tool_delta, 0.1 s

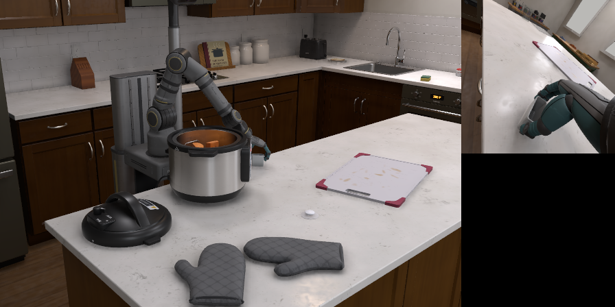R 120 715 2026, 4 97 24, 99 -1 -15, 50, tips 13 6 105, 18 68 105, 4 70 105. Base. Camera 753, 0 33 95, 100 0 0

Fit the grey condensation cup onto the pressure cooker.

R500500500500500500493t500503500i500495500m500495500 B500500500
